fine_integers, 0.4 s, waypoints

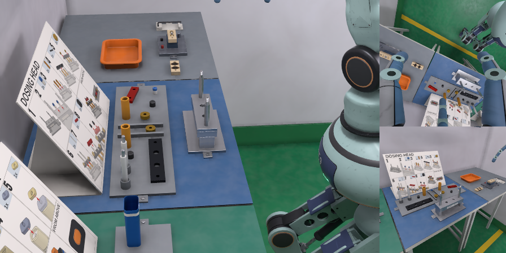R 254 -343 289, 0 0 -100, 0 100 0, 142, tips 0 -82 147, 71 41 147, -71 41 147. Camera 457 1102 811, -3 -82 -56, -100 3 1
25390,-34321,28925,-3,31411,0,14210,0,-8180,14669,7070,4075,14675,-7070,4075,14675

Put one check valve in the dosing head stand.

25997,-34142,29125,-3,31411,0,12413,0,-6980,14669,6070,3475,14675,-6070,3475,14675
